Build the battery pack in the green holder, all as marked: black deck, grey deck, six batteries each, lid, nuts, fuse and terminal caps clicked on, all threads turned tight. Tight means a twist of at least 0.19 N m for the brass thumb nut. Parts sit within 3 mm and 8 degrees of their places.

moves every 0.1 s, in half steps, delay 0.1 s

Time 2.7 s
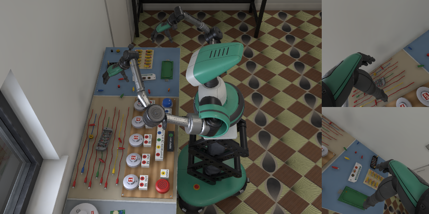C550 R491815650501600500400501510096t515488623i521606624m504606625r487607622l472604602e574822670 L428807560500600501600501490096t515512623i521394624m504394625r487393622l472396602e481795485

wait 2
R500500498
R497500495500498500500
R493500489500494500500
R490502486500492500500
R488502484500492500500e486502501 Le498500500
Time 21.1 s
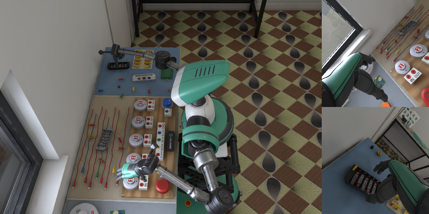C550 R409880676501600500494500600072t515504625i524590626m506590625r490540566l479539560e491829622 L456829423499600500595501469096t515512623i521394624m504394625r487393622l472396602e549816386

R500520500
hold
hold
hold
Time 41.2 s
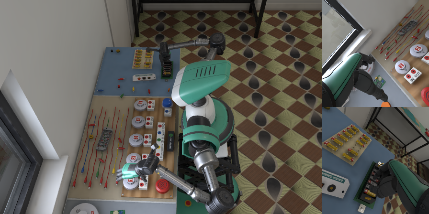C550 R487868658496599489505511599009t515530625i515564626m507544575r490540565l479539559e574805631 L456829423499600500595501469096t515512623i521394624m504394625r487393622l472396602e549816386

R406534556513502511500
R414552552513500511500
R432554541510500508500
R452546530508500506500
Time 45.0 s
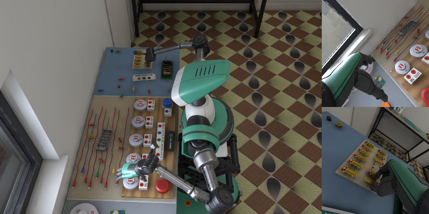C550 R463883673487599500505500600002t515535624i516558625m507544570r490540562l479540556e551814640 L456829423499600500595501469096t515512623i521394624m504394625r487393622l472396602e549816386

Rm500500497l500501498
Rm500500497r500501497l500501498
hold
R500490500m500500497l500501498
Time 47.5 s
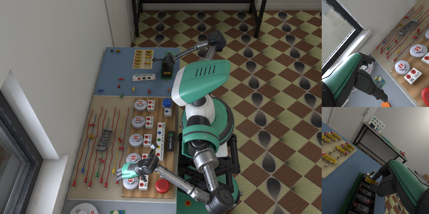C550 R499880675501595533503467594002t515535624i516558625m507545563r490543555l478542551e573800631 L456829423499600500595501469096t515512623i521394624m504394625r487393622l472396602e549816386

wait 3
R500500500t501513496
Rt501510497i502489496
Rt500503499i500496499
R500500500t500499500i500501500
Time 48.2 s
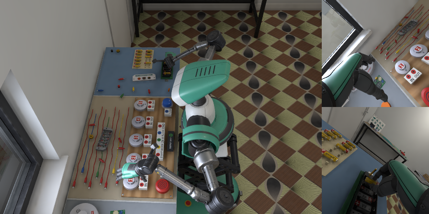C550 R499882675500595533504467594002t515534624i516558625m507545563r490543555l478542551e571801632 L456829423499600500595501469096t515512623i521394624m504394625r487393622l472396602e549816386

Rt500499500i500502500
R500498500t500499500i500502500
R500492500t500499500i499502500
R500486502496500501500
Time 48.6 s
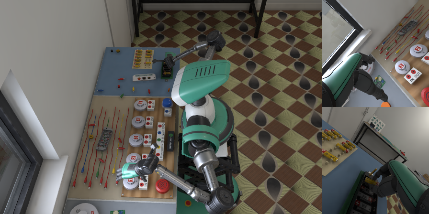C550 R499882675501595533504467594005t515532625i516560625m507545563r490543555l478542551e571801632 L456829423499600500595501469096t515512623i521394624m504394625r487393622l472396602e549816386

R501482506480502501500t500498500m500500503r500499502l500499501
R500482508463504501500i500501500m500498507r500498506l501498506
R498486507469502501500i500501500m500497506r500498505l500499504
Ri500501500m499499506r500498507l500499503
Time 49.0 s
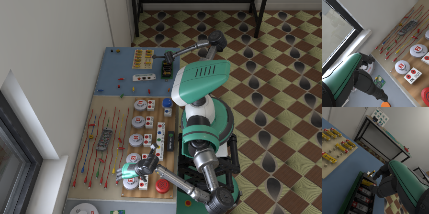C550 R499879676501598520505480598008t515531625i515562625m507545566r490542558l478541552e574800630 L456829423499600500595501469096t515512623i521394624m504394625r487393622l472396602e549816386

Rm499501504l501498503
Rm500501504r500499504l501498503
hold
Rm500500502r500500502l500500501
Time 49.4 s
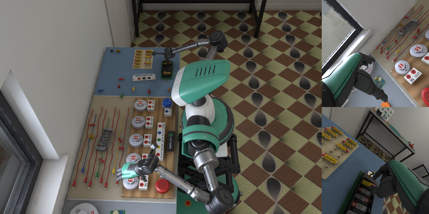C550 R499879676500599514505486599008t515530624i515563625m506544573r490540565l479538558e575800630 L456829423499600500595501469096t515512623i521394624m504394625r487393622l472396602e549816386

Rr500500501l500501501
R502500500
Rl500501501
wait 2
R504500501t500506500i500496500
R511502502498500499500
R511504502i500496500
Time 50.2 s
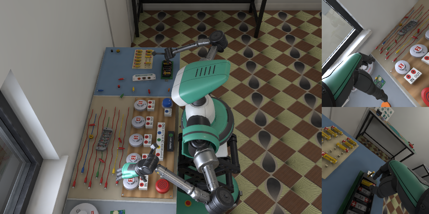C550 R499879676500599514505486599007t515531625i515562625m506544574r490540566l479539559e575800629 L456829423499600500595501469096t515512623i521394624m504394625r487393622l472396602e549816386

R506508501t500505500i500495500
R502510500t500505500
R500512500t500505500i500495500
R500514500t500505500i500495500
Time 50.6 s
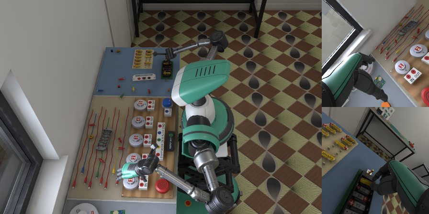C550 R501880676501599513505487599000t515538625i516557626m506544574r490540566l479539559e575799629 L456829423499600500595501469096t515512623i521394624m504394625r487393622l472396602e549816386

R500514498i500495500
R499516496t501506498i501495498
R497520495t501508497i501492497m500500498r500501498l500500498
R497520495i501491497m500500497r500500497
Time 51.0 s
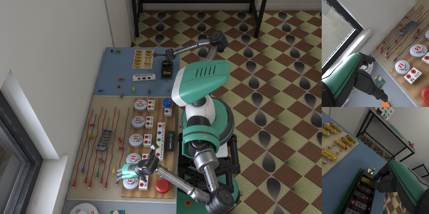C550 R501881675501599514505486599000t515542625i516554626m506544574r490540566l479539559e575800630 L456829423499600500595501469096t515512623i521394624m504394625r487393622l472396602e549816386

R496522493t502510497i502490496m500500497l501500497
Rt502511497i502488496m500500497r500500497
Rm500500497r500500497l501501498
hold
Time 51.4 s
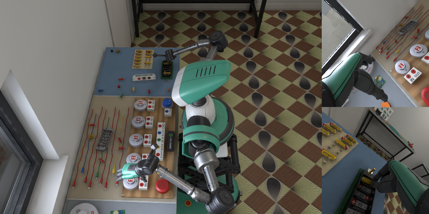C550 R501882675501599515506485599000t514543624i516554626m506544571r490540563l479539556e574800630 L456829423499600500595501469096t515512623i521394624m504394625r487393622l472396602e549816386

Rt502512496m500500497r500500497l500500498
R496512499t502510497i502490497r500501499l500500499
R496500499t501505498i501495498m501500500r500501500l501500500
R496482499t501495500i499505500m500500505r499501503l500500502
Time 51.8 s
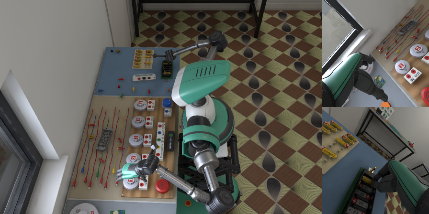C550 R501883675501599514506486599000t514542625i517553626m506544567r491541560l479540554e574800630 L456829423499600500595501469096t515512623i521394624m504394625r487393622l472396602e549816386

R496454499t501488500i499511500m500500506r500499504e516498490
R488432503t500489500i498513500m499500506r500499505
R456434513497500503500t500491500m500500503r500499503l500500502
R415452525495500503500i499505499
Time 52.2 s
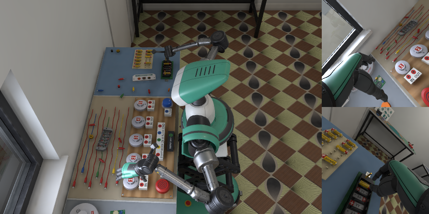C550 R498873675501599513505487599006t515532625i516561626m506544574r490540565l479540556e576800629 L456828423499600500595501470096t515512623i521394624m504394625r487393622l472396602e549816386

R385476534493500506500r500500501
R376494538491500506500l500500502
R374504539491500506500
R377510538493498506500
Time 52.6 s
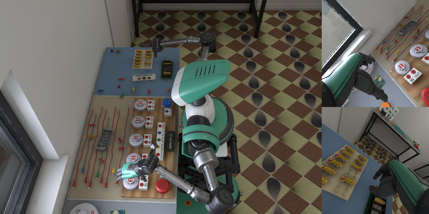C550 R475868682498600507506493600010t515529625i515564625m506544574r490540566l479540559e561807637 L456829423499600500595501469096t515512623i521394624m504394625r487393622l472396602e549816386

R385530534493498506500l500499501
R393550532493500506500
R410556528495500505500
R433548522499500504500
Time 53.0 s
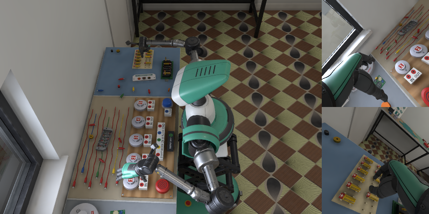C550 R451875689494600500505500600010t515529625i515564625m506544574r490540566l478539560e538819641 L456829423499600500595501469096t515512623i521394624m504394625r487393622l472396602e549816386

R464528513
hold
hold
hold
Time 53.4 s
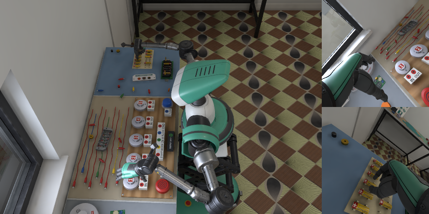C550 R444880691493600500505500600010t515529625i515564625m506544574r490540566l478539560e528825640 L456829423499600500595501469096t515512623i521394624m504394625r487393622l472396602e549816386

R500514502
R499528502
R499532502
R500524500500500502500
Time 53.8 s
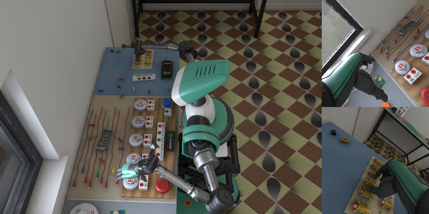C550 R444884691493600500505500600010t515529625i515564625m506544574r490540566l478539560e528825640 L456829423499600500595501469096t515512623i521394624m504394625r487393622l472396602e549816386

R502514500
hold
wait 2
Rt500506499i500496500
hold
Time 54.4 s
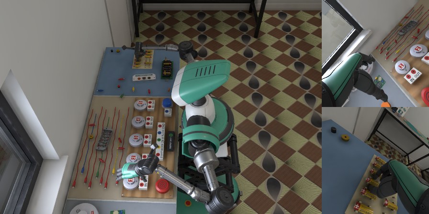C550 R444886691492600501505500600010t515529625i515564625m506544574r490540566l478539560e528826640 L456829423499600500595501469096t515512623i521394624m504394625r487393622l472396602e549816386

Ri500496500
Rt500504500i500495500
Rt500499500i501495500
Rt500501499i500498499
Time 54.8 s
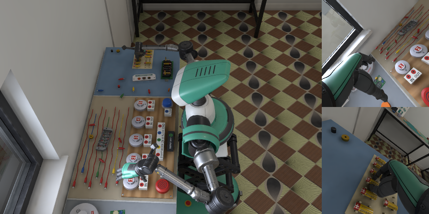C550 R444886691492600501505500600004t515533624i515560626m506544574r490540566l478539560e528826640 L456829423499600500595501469096t515512623i521394624m504394625r487393622l472396602e549816386

Rt501507497i501493497m500500498r500501498l501500498
Rt502514496i502490496m500500497r500500497
R500492500t501514496i502488496l501501497
R500478500m500500497r500500497
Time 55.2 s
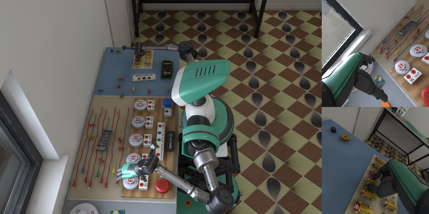C550 R444887691492600501505500600002t515534624i516558625m507544573r490540564l479539559e528826640 L456829423499600500595501469096t515512623i521394624m504394625r487393622l472396602e549816386

R504464499500492500500m500500497r500500497l501500497
R513454493500478502500m500500497r500500497l500500498
R525452484503458503500m500500497r500500497l500500498
R536454477503438503500t502513496m500500497r500500497l500500498
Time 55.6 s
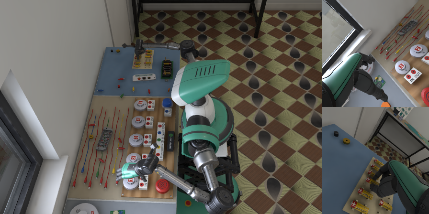C550 R445880690492600500498500600002t515535624i516558625m507544569r491540561l479539555e532823641 L456829423499600500595501469096t515512623i521394624m504394625r487393622l472396602e549816386

R543460473503428505500e601442494
R546464470503424505500m500500497r499501498l500501498e598452487
R546470470501424506500
R545474473499424506500
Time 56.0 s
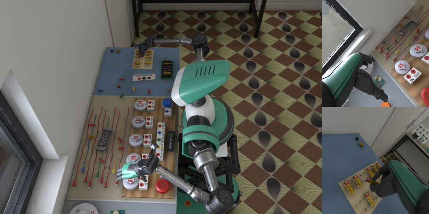C550 R453872685489599498452497588002t515535624i516559625m507544566r491540558l479540553e551812640 L456829423499600500595501469096t515512623i521394624m504394625r487393622l472396602e549816386

R545484475499424506500m500501498r500501499l500501499
R543488475499426506500
R541494476498426507500
R541498476498424507500r500501499l500501499
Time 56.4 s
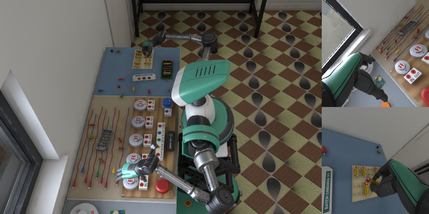C550 R462868679489599491414494551002t515535624i516559625m507545563r490541557l478541552e565808636 L456829423499600500595501469096t515512623i521394624m504394625r487393622l472396602e549816386

R543500473496422507500
R542500471496422507500
R542500471495422505500
R540500472495422503500
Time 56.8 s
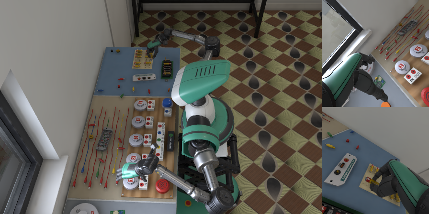C550 R472868673491598483400490499002t515535624i516559625m507545563r490542556l478542551e568815636 L456829423499600500595501469096t515512623i521394624m504394625r487393622l472396602e549816386

R540500472493422504500
R540500470492422502500
R540500470492424500500
R539500472494424499500
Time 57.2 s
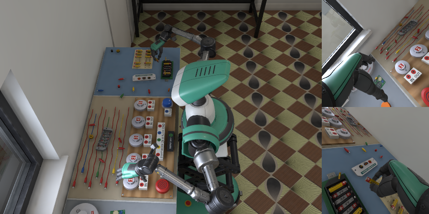C550 R481868667499597476416486448002t515535624i516559625m507545563r490542556l478542551e560818638 L456829423499600500595501469096t515512623i521394624m504394625r487393622l472396602e549816386

R537500473494428499500
R535500473493434498500
R531500476495440497500
R528500479495446497500
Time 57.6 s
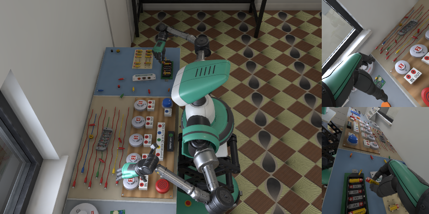C550 R489868661511596475452483414002t515535624i516559625m507545563r490542556l478542551e552819640 L456829423499600500595501469096t515512623i521394624m504394625r487393622l472396602e549816386

R522504482495454497500
R519512485497464497500
R516520488497470497500
R513534493500478498500e486494501 Le500502500
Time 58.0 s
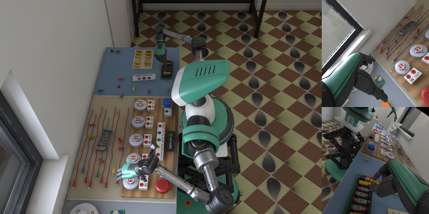C550 R495869658520595477482481404002t515535624i516559625m507545563r490542556l478542551e547819641 L456829423499600500595501469096t515512623i521394624m504394625r487393622l472396602e549816386

R507548496500486500500
R503540497
R500518500
hold
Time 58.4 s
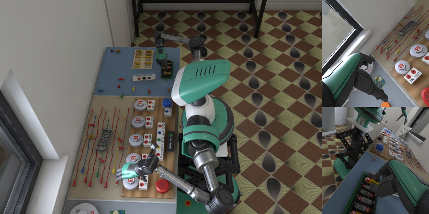C550 R496877657523595479493480402002t515535624i516559625m507545563r490542556l478542551e545819641 L456829423499600500595501470096t515512623i521394624m504394625r487393622l472396602e549816386

hold
hold
hold
R500510500500502498500
R500520498501504498500
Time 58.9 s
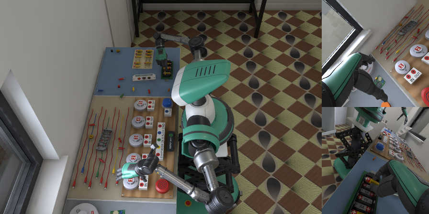C550 R496877657523595479493480402002t515535624i516559625m507545563r490542556l478542551e545819641 L456829423499600500595501469096t515512623i521394624m504394625r487393622l472396602e549816386

R500522498
R502518500
R502510500
hold
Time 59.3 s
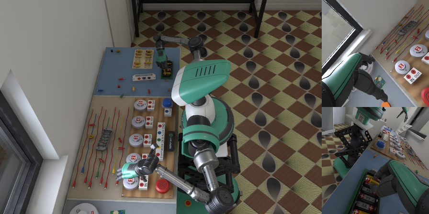C550 R497882657524595479491481402002t515535624i516559625m507545563r490542556l478542551e544819641 L456829423499600500595501469096t515512623i521394624m504394625r487393622l472396602e549816386

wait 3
R498502500t501509497i501491497r500501500
Rt500503499i500497499
Rt500499500i500501500r500499500
R500496498t500499500r500499500
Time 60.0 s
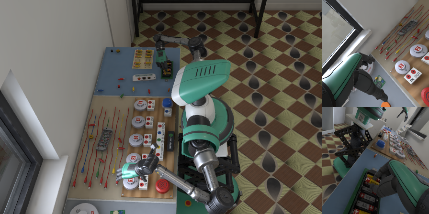C550 R496882657524595479491481402003t515534624i516559625m507545563r490543556l478542551e544819641 L456829423499600500595501469096t515512623i521394624m504394625r487393622l472396602e549816386

R500490498t500498500i500502500
R500484500501500504500
R504482501508500525500
R510482500513500544500i499501500m500500503r500498502l500500502
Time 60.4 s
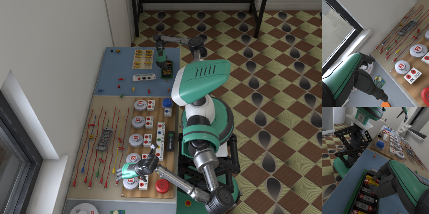C550 R496881656523595479491481402006t515532624i516561625m507545563r490542556l478542551e545819641 L456829423499600500595501469096t515512623i521394624m504394625r487393622l472396602e549816386

R510486498511500536500t500499500m500499506r500499506l501498505
Ri499501500m500499504r500499505l501497505
Ri500501500m499499506r500500504l501498505
Rm499499505r500500502l500500503
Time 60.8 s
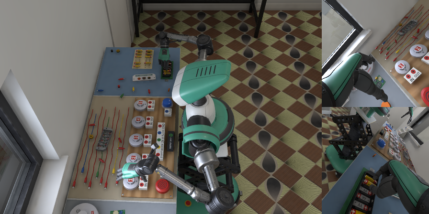C550 R497878656502599486495486401007t515531624i515562625m507544568r490540561l479540555e556815639 L456828423499600500595501470096t515512623i521394624m504394625r487393622l472396602e549816386

Rm500500505r500500502l500500502
Rm500500502r500500502l500500502
R506500499t500503500i500495500m500500502r500500503
R510500500
